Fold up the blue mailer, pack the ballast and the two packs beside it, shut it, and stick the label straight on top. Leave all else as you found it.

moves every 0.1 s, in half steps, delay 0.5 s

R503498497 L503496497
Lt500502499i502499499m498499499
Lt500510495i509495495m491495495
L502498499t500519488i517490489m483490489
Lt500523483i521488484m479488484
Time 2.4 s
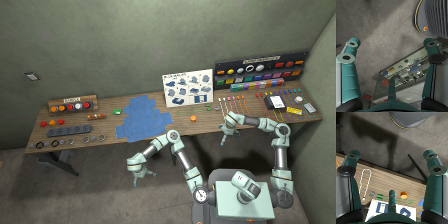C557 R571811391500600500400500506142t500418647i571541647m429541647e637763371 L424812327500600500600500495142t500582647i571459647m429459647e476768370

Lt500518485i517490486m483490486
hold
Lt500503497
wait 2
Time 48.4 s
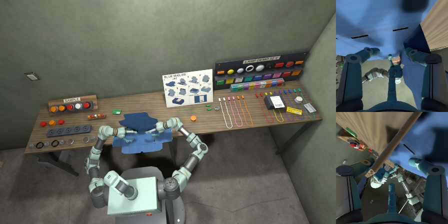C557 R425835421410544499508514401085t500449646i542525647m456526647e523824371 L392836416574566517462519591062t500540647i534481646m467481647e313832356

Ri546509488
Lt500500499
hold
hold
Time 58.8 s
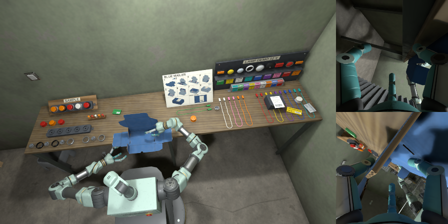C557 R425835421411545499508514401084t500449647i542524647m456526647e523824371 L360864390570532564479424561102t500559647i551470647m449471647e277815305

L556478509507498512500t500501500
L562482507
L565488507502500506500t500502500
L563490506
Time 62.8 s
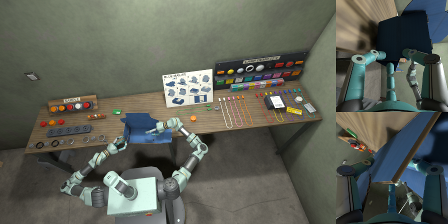C557 R425835422411545499508515402083t500448647i540522647m456526647e523824371 L375833400569524568494408539042t500536646i525485645m484485642e283829313

L489510499490500498500t500498500i497502500m499502500e496492495
Ri546516488 L493508498492500499500t500491499i489506498m515508499
Lt500482496i479512494m528514495
Lt500502500i504498500m506501500
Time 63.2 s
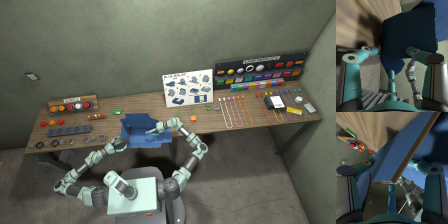C557 R425836422411545499509515402083t500449647i540522647m456526647e523824371 L371835400573527562494411545078t500546646i538478646m457474646e280821312

hold
Lt500514503
Lt500508501
Rt500505500 Lt500505501
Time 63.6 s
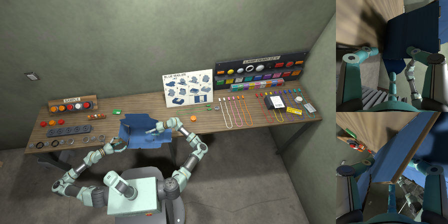C557 R425836422411546499509515402083t500449647i540522647m456526647e523823371 L369837400574529561493414550067t500541646i532481646m459478646e279820311

hold
Ri546517489 L503500500494498502500t500497500i497502500m503502500
R499538496497500505500 L503506497480496503500t500496499
R500540497 L503514495471494505500t500495499
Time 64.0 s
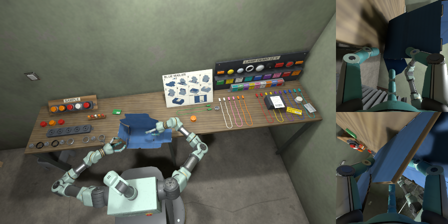C557 R425836422411546499509515402083t500449647i540523647m456526647e523823371 L368837399574530561493414550073t500546647i538478646m462478646e279820311

R500540497494500505500 L503526495473494504500t500499499i500500501m500500501
R500540497494502505500 L503538495481496502500t500495499i493504499m507504499
R500540497493502503500t500504499 L503550497488498502500t500488498i485508496m515509496
R500540497493500503500t500503499 L505552496t500484498i482510495m518511495
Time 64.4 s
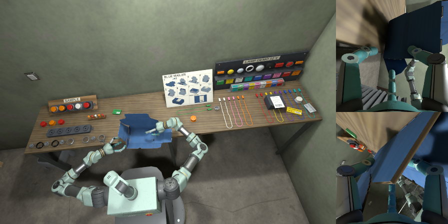C557 R425835422411545499509515402083t500449647i540523647m456526647e523823371 L368837399573532560493416553072t500546647i537479646m463479646e279819311

R499540496494500505500 L510536500t500501501i506497501m494497501
Rt500502500 L514516499i512493503m488493503
L523502500503500500500
Rt500501500 L530496499
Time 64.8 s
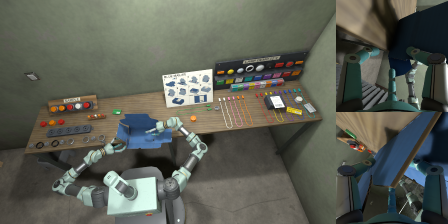C557 R425836422411545498508512401082t500451647i541523647m456526647e523823371 L368843398571541558493423563058t500541645i530483645m470483645e280820312

L534492501506502501500
Rt500501500 L533490499506502501500
L524486501506500501500
L517482502506500501500
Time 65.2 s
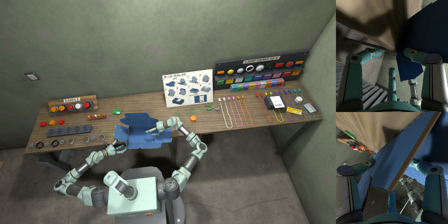C557 R425836423411545497508510401082t500450646i541523647m456526647e522823372 L370848398571542557493424564063t500540646i534480646m466481646e281823313

Ri545517488 L511476504507500499500
Rt500501500 L511472504507502499500
L509468505509502498500t500501501e499492508
L508464507509500495500
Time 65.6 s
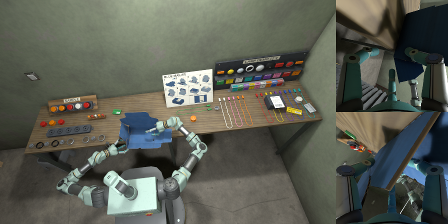C557 R425836423411545497508510401083t500449646i540523647m456526647e522823372 L375846398571540558493422562066t500541646i536479646m464480646e283827315

L506464513509500495500
L504466517508500494500t500501500
L506472523505500493500m498503500
L506476526
